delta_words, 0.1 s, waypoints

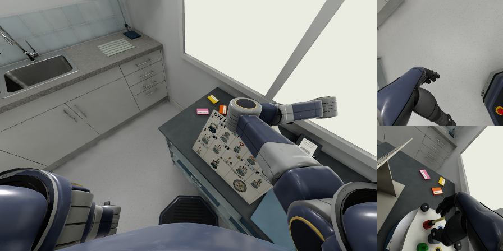R 394 537 398, 0 100 1, -49 -1 87, 34, tips 15 22 124, 24 71 126, 6 71 125, -10 40 66, -22 39 60. L -467 976 -58, 43 81 -40, 71 -57 -41, 96, tips 15 12 123, 21 -106 124, 4 -106 125, -13 -107 122, -28 -104 102. Base. Camera 1570, 0 82 57, 100 0 0

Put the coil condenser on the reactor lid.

R right 10 up 38 near 14 cw 3 close 1t500500500i500500500m500500500l501500500 L right 0 tipaway 0 B500500500
